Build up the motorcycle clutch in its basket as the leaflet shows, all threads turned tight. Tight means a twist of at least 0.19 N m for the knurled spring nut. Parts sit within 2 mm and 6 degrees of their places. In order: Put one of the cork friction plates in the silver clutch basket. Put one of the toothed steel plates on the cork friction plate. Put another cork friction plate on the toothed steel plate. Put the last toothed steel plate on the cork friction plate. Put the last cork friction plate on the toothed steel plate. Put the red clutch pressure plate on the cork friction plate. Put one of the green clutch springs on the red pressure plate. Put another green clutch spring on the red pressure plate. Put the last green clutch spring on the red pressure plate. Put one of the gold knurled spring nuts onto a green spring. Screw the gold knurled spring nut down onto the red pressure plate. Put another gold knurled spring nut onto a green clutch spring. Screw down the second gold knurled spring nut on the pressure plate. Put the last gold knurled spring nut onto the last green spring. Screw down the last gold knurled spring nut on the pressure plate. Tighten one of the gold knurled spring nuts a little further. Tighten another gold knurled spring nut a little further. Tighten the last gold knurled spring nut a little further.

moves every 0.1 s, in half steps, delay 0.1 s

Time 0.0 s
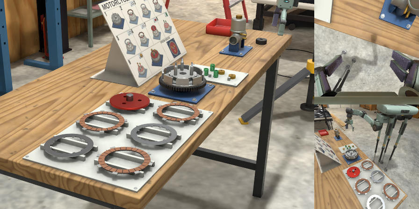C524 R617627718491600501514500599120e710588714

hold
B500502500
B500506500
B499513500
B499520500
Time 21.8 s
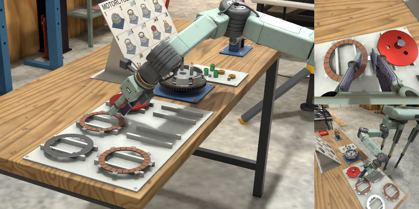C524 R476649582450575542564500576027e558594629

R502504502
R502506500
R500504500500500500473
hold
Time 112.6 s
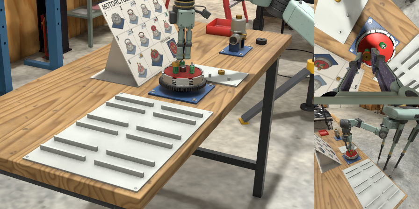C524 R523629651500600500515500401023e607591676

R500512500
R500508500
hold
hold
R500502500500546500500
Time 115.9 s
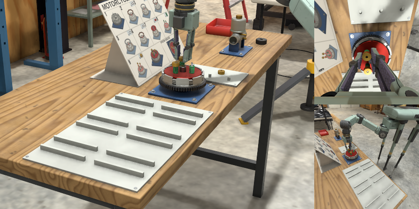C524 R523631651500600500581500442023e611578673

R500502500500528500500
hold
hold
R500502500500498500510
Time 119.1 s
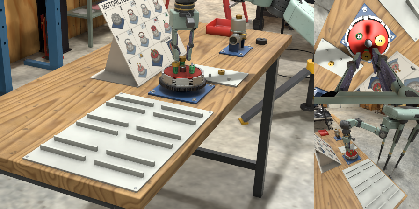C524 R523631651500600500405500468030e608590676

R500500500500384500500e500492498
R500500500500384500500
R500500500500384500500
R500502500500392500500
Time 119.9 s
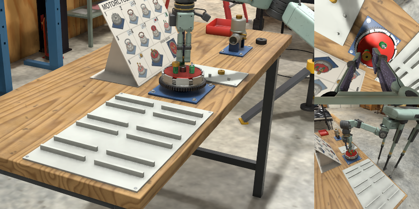C524 R523631651500600500510500401030e607593677

R500500500
hold
hold
hold
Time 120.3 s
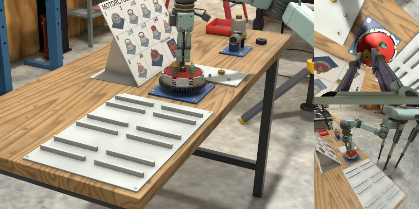C524 R523631651500600500510500401024e607593677

hold
R500500500500508500500
R500500500500546500500
R500500500500588500500
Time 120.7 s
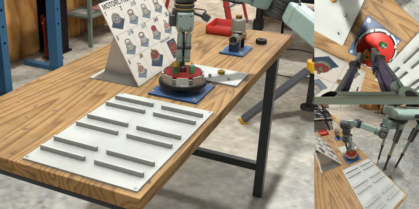C524 R523631651500600500509500400023e607593677

R500500500500612500500
R500500500500618500500
R500500500500618500500e508466492
R500500500500616500500
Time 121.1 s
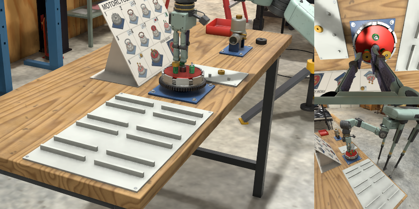C524 R523631651500600500442500419023e608589676

R500500500500616500500
R500500500500616500500
R498500500500618500500
R498500500500620500500e500490496
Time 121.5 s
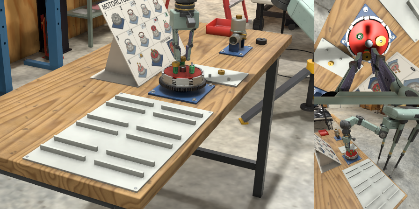C524 R524631651500600500401500486023e610583674

R498500500500616500500
R498500500500616500500e496504500
R498500500500618500500e496504500
R498500500500618500500
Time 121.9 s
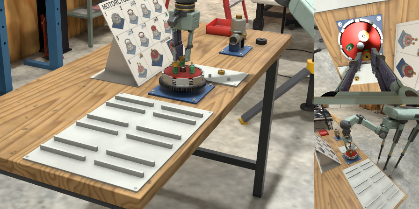C524 R524631651500600500424500564023e611580673

R498500502500618500500e498502500
R498500502500616500500
R498500502500616500500e496506502
R498500502500620500500e498504502
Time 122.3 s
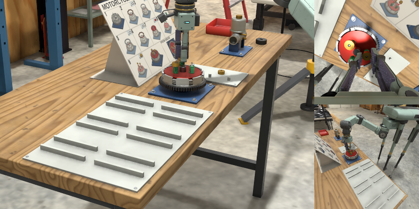C524 R524631651500600500495500600023e611580673

R498500502500618500500e498502500
R498500502500614500500e498506502
R498500502502618500500
R500500502502616500500e500500500
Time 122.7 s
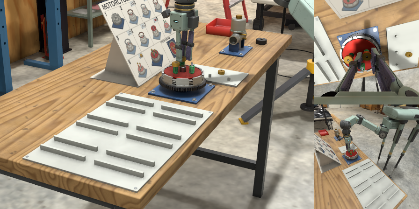C524 R524631651500600500571500570023e610581673

R500500502502616500500e500506502
R500500502500618500500
R500500502500618500500e500500500
R500500502500618500500
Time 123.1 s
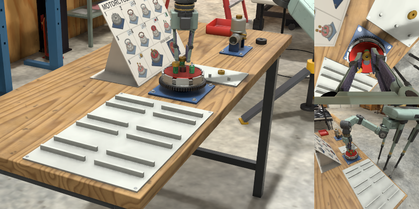C524 R523631651500600500600500496023e610580673

R500500502500616500500e504486494
R500500502500608500500
R500500502500570500500
R500500502500528500500
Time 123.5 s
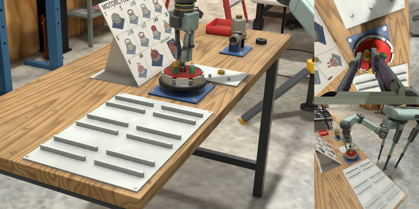C524 R523631651500600500565500424023e611578672

hold
hold
R500500500500500500510
R500500500500500500507
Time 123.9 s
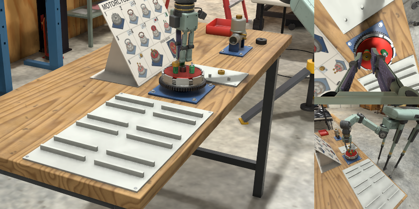C524 R523631651500600500555500416023e611577672

hold
R500500500
R500500500500492500500
R500500500500452500500
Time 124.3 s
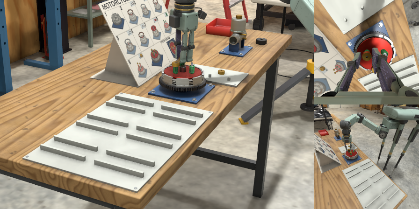C524 R523631651500600500555500416030e611577672

R500500500500412500500
R500500500500388500500
R500500500500386500500
R500500500500384500500
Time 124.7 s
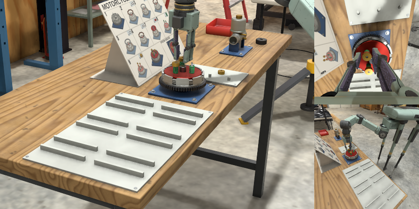C524 R523631651500600500589500454030e611580673

R500500500500384500500e492536512
R500500500500382500500
R500502500500384500500
R500502500500384500500
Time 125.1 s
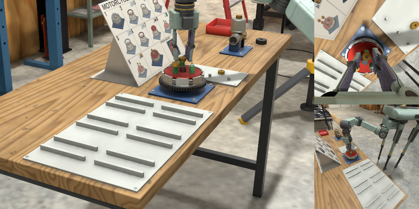C524 R523631651500600500594500534030e609587675

R500500498500386500500
R500500500500384500500e500500500
R500500500500384500500
R500498500500384500500e500500500
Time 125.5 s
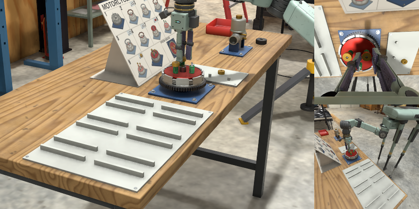C524 R523631651500600500539500592030e608591676

R500500500500384500500e502490498
R500500500500384500500
R500500500500382500500
R500502500500382500500e502498500
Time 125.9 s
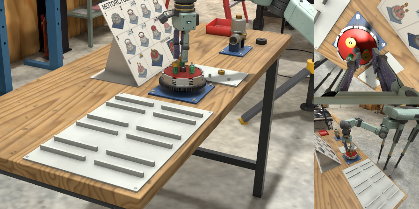C524 R524631651500600500459500591030e608590676

R500500500500382500500
R502498500500384500500
R500500500500384500500e500500500
R500502500500382500500e502486496
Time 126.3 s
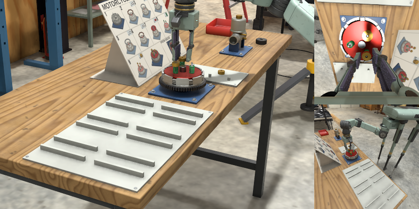C524 R524631651500600500405500532030e608591676

R500500500500382500500
R500498500500384500500e498502500
R498500500500382500500e498494498
R500500500500386500500
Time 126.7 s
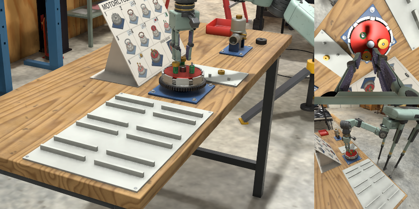C524 R523631651500600500413500450030e608590676

R500500500500384500500
R500502500500384500500
R500500500500390500500
R500500500500430498500
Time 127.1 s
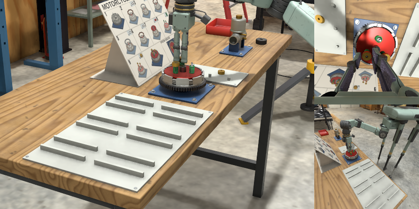C524 R523631651500600500477500403030e607593677

hold
R500502500500496500500
R500500500500500500470
hold
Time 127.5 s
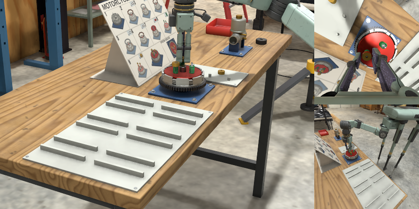C524 R523631651500600500508500400030e606594677

hold
hold
hold
hold
